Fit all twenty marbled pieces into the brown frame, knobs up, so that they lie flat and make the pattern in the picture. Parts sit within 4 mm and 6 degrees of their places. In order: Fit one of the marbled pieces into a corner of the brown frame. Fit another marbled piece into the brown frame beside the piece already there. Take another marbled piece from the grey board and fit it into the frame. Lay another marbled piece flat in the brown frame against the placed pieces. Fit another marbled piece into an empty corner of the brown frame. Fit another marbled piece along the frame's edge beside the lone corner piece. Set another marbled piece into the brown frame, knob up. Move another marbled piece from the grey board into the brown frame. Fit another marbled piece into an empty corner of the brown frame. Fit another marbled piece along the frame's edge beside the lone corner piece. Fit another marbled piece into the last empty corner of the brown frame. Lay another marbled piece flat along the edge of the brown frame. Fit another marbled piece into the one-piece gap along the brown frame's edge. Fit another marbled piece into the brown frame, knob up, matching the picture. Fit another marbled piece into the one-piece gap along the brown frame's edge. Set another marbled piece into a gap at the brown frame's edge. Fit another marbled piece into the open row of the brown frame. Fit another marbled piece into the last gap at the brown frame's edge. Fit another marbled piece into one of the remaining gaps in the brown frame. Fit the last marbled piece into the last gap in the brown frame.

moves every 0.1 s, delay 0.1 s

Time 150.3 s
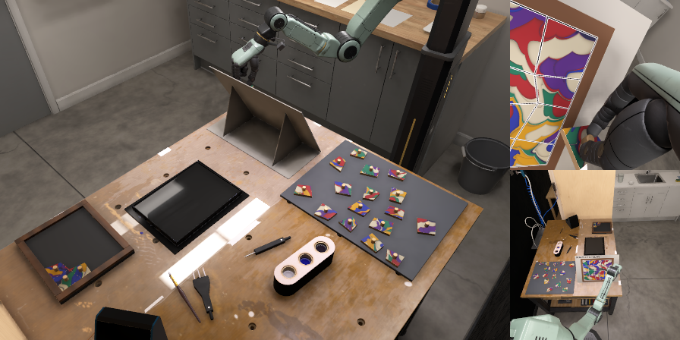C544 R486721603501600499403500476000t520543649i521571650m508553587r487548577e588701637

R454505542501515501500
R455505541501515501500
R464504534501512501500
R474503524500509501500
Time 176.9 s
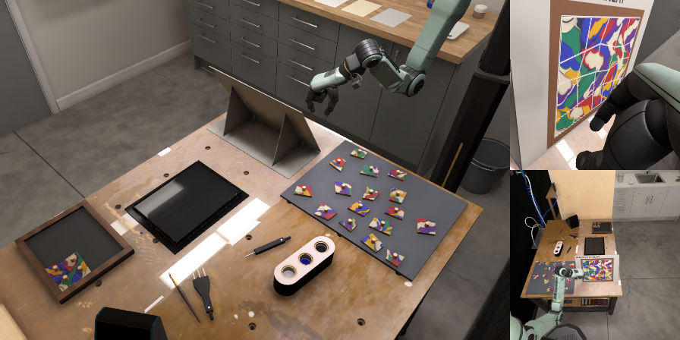C544 R561719547499600500405499531017t519531649i520582650m508553589r487548580e646712585

B490499504
R498501502
hold
hold
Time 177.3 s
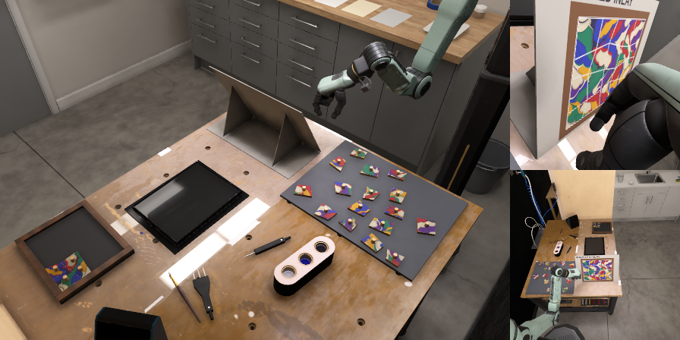C544 R563719546499600500405499531017t519531649i520582650m508553589r487548580e648712584

hold
hold
R504501486 B500500500
R507502471500499500500
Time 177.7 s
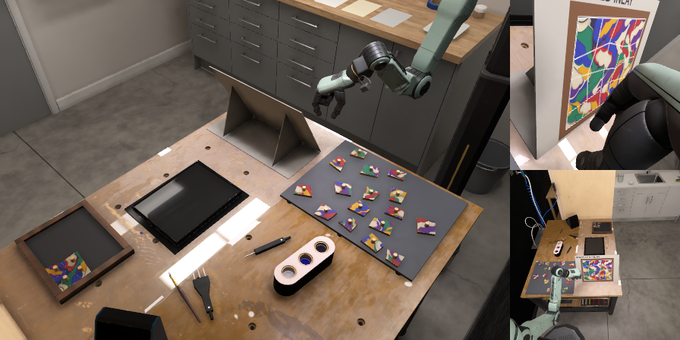C544 R564719543500600500405500531017t519531649i520582650m508553589r487548580e648712583

R512504454
R517505442500499500500
R522506439500498500500
R526506440
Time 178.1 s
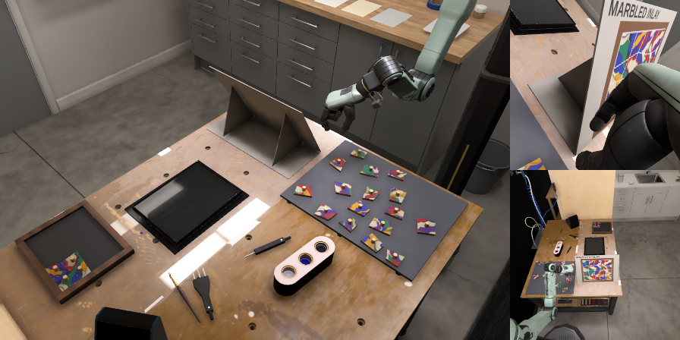C544 R571721520500600501404499529017t519531649i520582650m508553589r487548580e649708571

R529506442499499500500
R531506444499498500500
R534507445
R537508446
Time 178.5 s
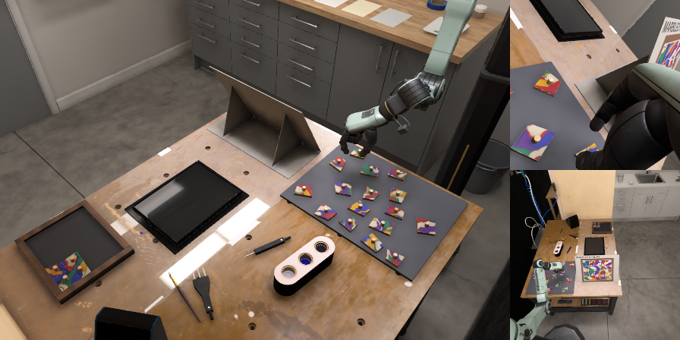C544 R585724494499600501404499527017t519531649i520582650m508553589r487548580e654702558

R539508449499498500500
R541509451
R544510453499498499500
R546511456
